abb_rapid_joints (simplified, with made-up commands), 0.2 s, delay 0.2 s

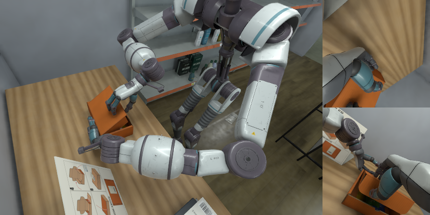R joints 64 36 -72 129 0 -93 76, 602 -19 928, 30 -1 -95, 95 -2 30, 47, tips 22 20 154, 30 87 155, 6 88 155. L joints 73 36 -72 82 110 -49 107, 742 -30 879, -3 -100 0, -9 1 100, 51, tips 21 -21 153, 29 -92 155, 6 -94 154. Torso joints 502. Base. Camera 804 499 1562, -46 -51 -73, -83 54 14
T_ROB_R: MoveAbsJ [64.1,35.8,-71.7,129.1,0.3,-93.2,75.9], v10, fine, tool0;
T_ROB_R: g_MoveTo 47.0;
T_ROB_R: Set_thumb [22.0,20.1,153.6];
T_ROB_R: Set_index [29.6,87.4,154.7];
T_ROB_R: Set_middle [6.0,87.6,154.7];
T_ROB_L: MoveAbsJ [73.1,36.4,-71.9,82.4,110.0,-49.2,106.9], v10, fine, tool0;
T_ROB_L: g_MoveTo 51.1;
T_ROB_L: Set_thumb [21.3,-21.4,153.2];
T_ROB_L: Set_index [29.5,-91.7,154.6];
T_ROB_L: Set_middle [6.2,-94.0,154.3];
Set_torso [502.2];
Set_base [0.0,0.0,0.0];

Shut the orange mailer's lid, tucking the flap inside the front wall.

T_ROB_R: MoveAbsJ [63.0,36.1,-73.4,129.0,-4.1,-92.1,77.1], v40, fine, tool0;
T_ROB_R: g_MoveTo 31.2;
T_ROB_R: Set_thumb [21.9,28.8,152.3];
T_ROB_R: Set_index [29.5,84.4,153.7];
T_ROB_R: Set_middle [5.9,86.1,153.9];
T_ROB_L: MoveAbsJ [72.9,36.3,-71.8,82.2,110.1,-49.1,106.7], v10, fine, tool0;
T_ROB_L: g_MoveTo 49.5;
T_ROB_L: Set_thumb [21.3,-22.4,153.2];
T_ROB_L: Set_index [29.7,-92.8,154.4];
T_ROB_L: Set_middle [6.2,-92.9,154.6];
Set_base [-0.1,-0.2,0.0];
